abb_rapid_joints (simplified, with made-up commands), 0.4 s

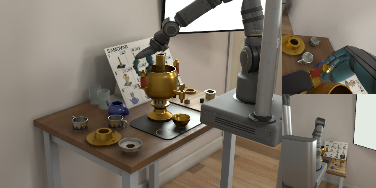R joints -146 -12 -117 121 -24 18 14, 442 207 236, 0 0 -100, 86 51 0, 16, tips 11 24 104, 20 54 105, 5 53 105. Torso joints 565. Base. Camera -634 1365 730, 64 -68 -35, -73 -68 -1
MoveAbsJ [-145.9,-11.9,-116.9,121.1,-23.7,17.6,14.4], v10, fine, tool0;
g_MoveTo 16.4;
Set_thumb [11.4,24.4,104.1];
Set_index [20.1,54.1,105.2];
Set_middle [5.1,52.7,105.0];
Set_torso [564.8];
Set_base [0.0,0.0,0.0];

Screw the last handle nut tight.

MoveAbsJ [-146.0,-11.9,-116.9,120.9,-23.7,17.8,14.4], v10, fine, tool0;
g_MoveTo 29.6;
Set_thumb [11.8,16.2,104.4];
Set_index [20.0,61.4,105.3];
Set_middle [5.1,61.1,105.2];
